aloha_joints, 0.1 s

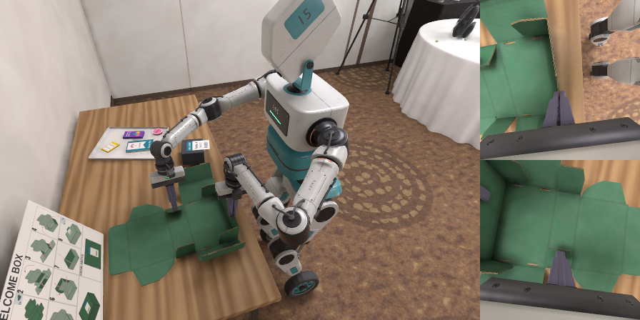R joints 76 0 -80 44 84 -78 -51, 580 32 56, -1 24 -97, 100 5 0, 0. L joints 70 43 -83 123 70 -91 -8, 369 143 64, 7 -1 -100, -100 -5 -7, 3. Torso joints 352. Base. Camera 559 839 953, -23 -73 -65, -95 31 0
[1.218, 0.742, -1.450, 2.148, 1.225, -1.592, -0.140, 0.02, 1.334, -0.001, -1.395, 0.763, 1.473, -1.361, -0.895, 0.00, 0.352, 0.000, 0.000, 0.000]

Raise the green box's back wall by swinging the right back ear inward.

[1.202, 0.741, -1.461, 2.127, 1.231, -1.577, -0.159, 0.00, 1.299, -0.049, -1.385, 0.678, 1.471, -1.319, -0.942, 0.00, 0.352, 0.000, 0.000, 0.000]
